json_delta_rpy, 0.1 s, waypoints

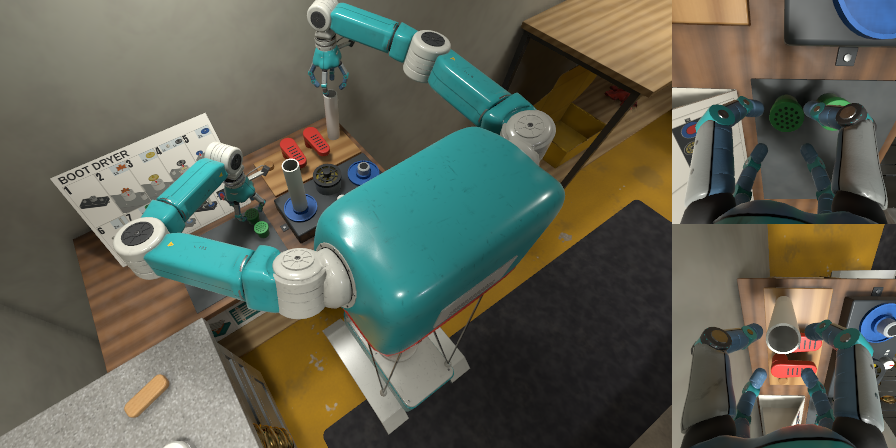R 614 -139 227, 0 0 -100, -70 71 0, 60, tips 0 -37 123, 37 0 123, 0 37 123, -37 0 123. L 464 260 75, 0 -1 -100, -71 -71 1, 57, tips 0 35 122, 36 0 123, 0 -35 123, -36 0 123. Base. Camera -196 328 914, 47 -25 -85, -55 -83 -6

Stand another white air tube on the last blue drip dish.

{"right": {"position": {"x": 0.6, "y": -0.2, "z": -24.2}, "rotation": {"roll": 0.1, "pitch": 0.2, "yaw": -0.5}, "thumb": {"thumb_x": 0.0, "thumb_y": 0.4, "thumb_z": 0.5}, "index": {"index_x": 0.2, "index_y": 0.0, "index_z": 0.1}, "middle": {"middle_x": 0.0, "middle_y": 0.2, "middle_z": 0.1}, "ring": {"ring_x": -0.2, "ring_y": 0.0, "ring_z": 0.2}}, "left": {"position": {"x": 0.5, "y": 0.2, "z": 1.4}, "rotation": {"roll": 0.0, "pitch": -0.2, "yaw": 0.0}, "grip": 0.44, "thumb": {"thumb_x": 0.0, "thumb_y": 0.1, "thumb_z": 0.0}, "index": {"index_x": -0.5, "index_y": 0.0, "index_z": -0.1}, "middle": {"middle_x": 0.0, "middle_y": 0.1, "middle_z": -0.1}, "ring": {"ring_x": 0.4, "ring_y": 0.0, "ring_z": -0.1}}, "base": {"forward": 0.2, "left": -0.1, "turn_left": 0.1}}
